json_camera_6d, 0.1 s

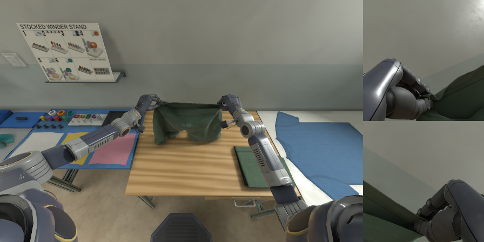R 209 -95 701, -24 -9 97, -9 -99 -11, 0, tips 15 39 125, 22 49 125, 6 49 126, -12 47 122, -28 49 110. L -119 -101 705, 61 -16 78, -21 92 35, 0, tips 15 -41 125, 22 -53 126, 3 -50 125, -12 -47 122, -28 -48 110. Base. Head 0 49. Camera 965, 0 -66 -75
{"right": {"position": [0.209, -0.095, 0.701], "rotation": [-0.967, 0.117, -0.226, -0.093, -0.989, -0.112], "gripper": 0.000, "thumb": [0.015, 0.039, 0.125], "index": [0.022, 0.049, 0.125], "middle": [0.006, 0.049, 0.126], "ring": [-0.012, 0.047, 0.122], "little": [-0.028, 0.049, 0.110]}, "left": {"position": [-0.119, -0.101, 0.705], "rotation": [0.769, 0.371, -0.521, -0.207, 0.915, 0.346], "gripper": 0.000, "thumb": [0.015, -0.041, 0.125], "index": [0.022, -0.053, 0.126], "middle": [0.003, -0.050, 0.125], "ring": [-0.012, -0.047, 0.122], "little": [-0.028, -0.048, 0.110]}, "base": [0.000, 0.000, 0.000], "head": [0.002, 0.852]}

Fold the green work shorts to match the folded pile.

{"right": {"position": [0.212, -0.067, 0.703], "rotation": [-0.964, 0.133, -0.232, -0.112, -0.988, -0.103], "gripper": 0.001, "thumb": [0.019, 0.076, 0.105], "index": [0.019, 0.029, 0.116], "middle": [0.005, 0.037, 0.119], "ring": [-0.012, 0.047, 0.122], "little": [-0.028, 0.049, 0.110]}, "left": {"position": [-0.120, -0.073, 0.707], "rotation": [0.765, 0.376, -0.522, -0.219, 0.915, 0.338], "gripper": 0.000, "thumb": [0.020, -0.078, 0.105], "index": [0.019, -0.030, 0.115], "middle": [0.005, -0.041, 0.120], "ring": [-0.012, -0.047, 0.122], "little": [-0.028, -0.048, 0.110]}, "base": [0.000, 0.000, 0.000], "head": [0.001, 0.852]}
